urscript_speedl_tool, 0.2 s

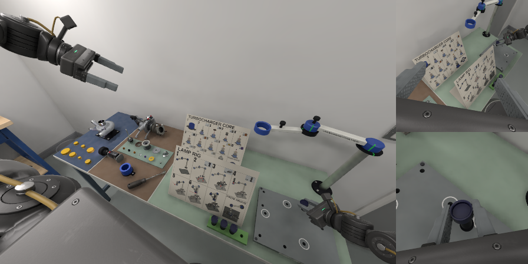R 505 712 287, -12 71 70, 87 -26 41, 32. L -262 178 464, 80 55 22, 20 9 -98, 110. Base. Camera 823, 0 67 75, 100 0 0

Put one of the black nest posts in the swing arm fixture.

speedl(in_tool([-0.016, 0.069, 0.001, -0.20, 0.33, 0.64]), a=5) # right
rq_move(214) # right
speedl(in_tool([0.000, 0.000, 0.000, 0.00, 0.00, 0.00]), a=5) # left
rq_move(0) # left
set_base([0.000, 0.000, 0.00])
